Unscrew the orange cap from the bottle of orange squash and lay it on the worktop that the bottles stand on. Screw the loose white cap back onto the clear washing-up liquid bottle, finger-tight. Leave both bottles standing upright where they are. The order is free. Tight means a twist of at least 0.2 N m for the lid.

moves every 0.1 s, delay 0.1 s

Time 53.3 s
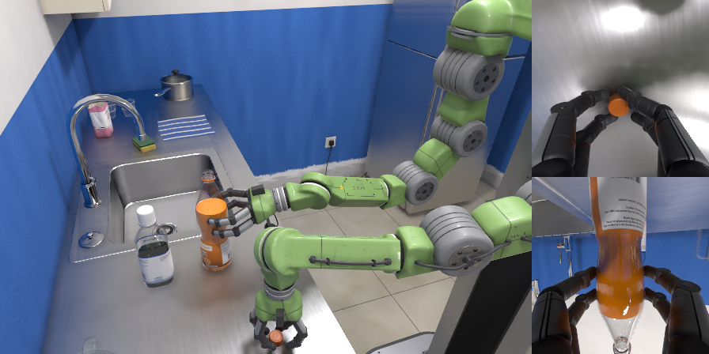C532 R469640431403522489511500401061t519462646i518538646m482539646r482461646e602637464 L507676372499600500600501503011t522504644i518476645m482490646r482524645e585609375

Rt500499500i500501500m500501500r500499500 Lt499503501m500499500r500499500
R501500500t500499500i500501500m500501500r500499500 L504501499t499503501i500499500m500498500r500501500
Rt500499500i500501500m500501500r500499500 Lt499503500i500498500m500497500r500503500
Rt500499500i500501500m500501500r500499500 Lt499504500i500497500m500497500r500504500
Rt500495500i500504500m500504500r500496500 L502499499t499509501i500494500m500491501r500507500
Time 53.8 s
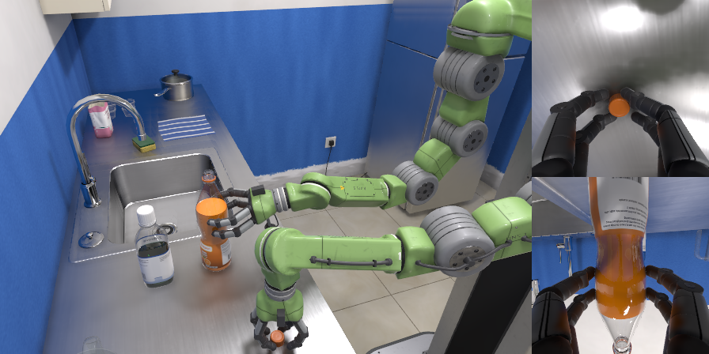C532 R469640431403522489511500401068t519459646i518542646m482543646r482457646e602637464 L507676372500600500600500503016t521508645i518476645m482488645r482525645e585610375

Rt500489500i500510500m500510500r500489500 L502490500t498522501i500486501m500482501r500515501
Rt500483500i500517500m500517500r500483500 L502478500t498527500i500485501m500477500r500516501
Rt500485500i500515500 L501464500t499516500i500490501m500486500r500510501e498487500
R503499500t500492500i500509500m500508500r500492500e499497500 L502454500t500504500i500497500m500495500r500502500e497481499
R509498501m500502500e504503501 L502448500t500497501i500502501m500501501r500497501e496478499
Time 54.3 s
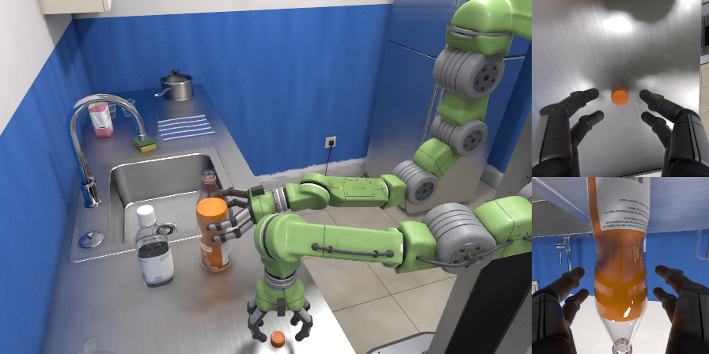C532 R469641431403522489511500401102t519441646i518559647m482559647r482441647e602637464 L507665372500600500600500503057t519534646i518461646m482467646r482541646e585608375

R516497502e503506501 L502448499i500503500r500496500e494475499
R524496503e506505502 L501452499i500504500r500495500e494474499
R531494503 L502461500i500505500m500501500r500495500
R539495505 L502478500i500505500r500495500
R543493505 L502491500r500495500
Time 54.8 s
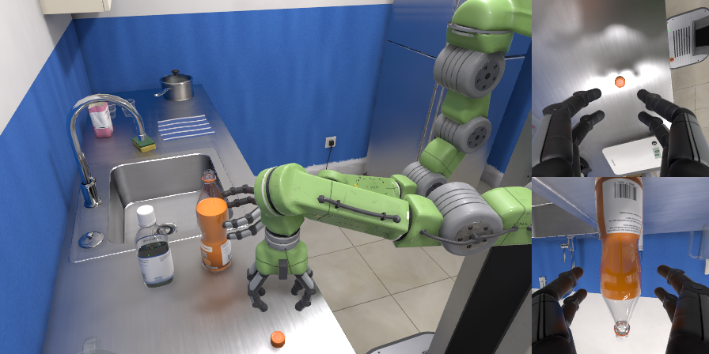C532 R480639432403522489511500401104t519440647i518560647m482560647r482440647e610639467 L507643372500600500600500503049t519531647i518466647m482468647r482535647e584597375

R542493505 Lr500497500
R536493504
R521496502
R508499501
R501500500
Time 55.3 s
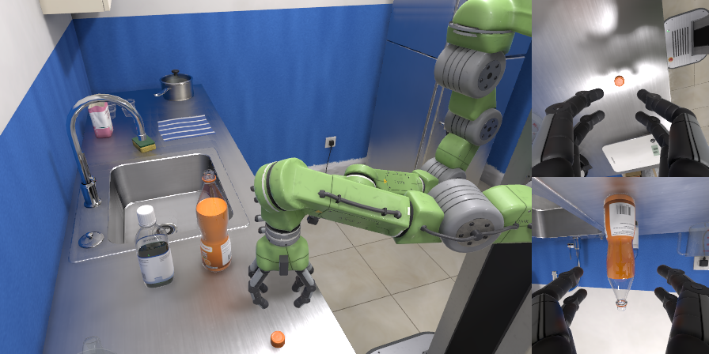C532 R497637434403522489511500401104t519440646i518560647m482560647r482440647e625639474 L508642372500600500600500503046t519531647i518468647m482469647r482531647e583595375

hold
hold
hold
hold
hold
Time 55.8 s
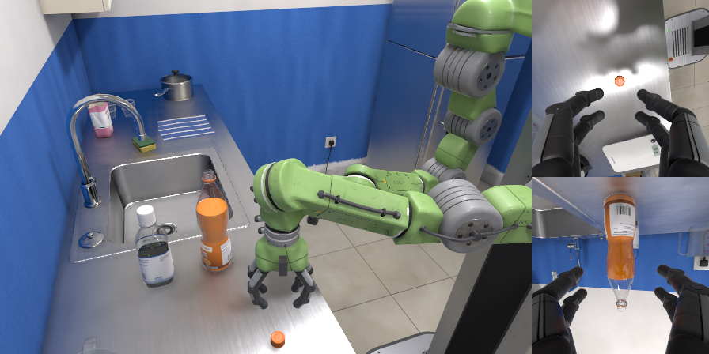C532 R497637434403522489511500401104t519440646i518560647m482560647r482440647e626639474 L507642372500600500600500503046t519531647i518468647m482469647r482531647e583595375

hold
hold
hold
hold
hold
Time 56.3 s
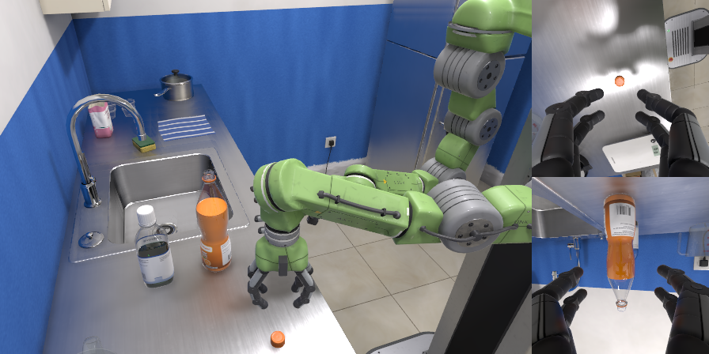C532 R496637434403522489511500401104t519440646i518560647m482560647r482440647e625640474 L507642372500600500600500503046t519531647i518468647m482469647r482531647e583595375

hold
hold
hold
hold
hold
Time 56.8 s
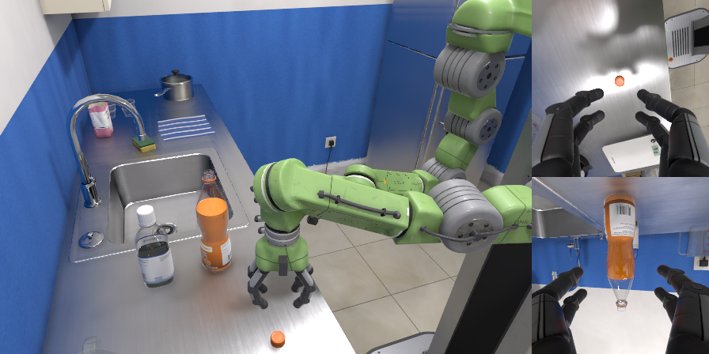C532 R497637434403522489511500401104t519440646i518560647m482560647r482440647e625639474 L508642372500600500600500503046t519531647i518468647m482469647r482531647e583595375

done
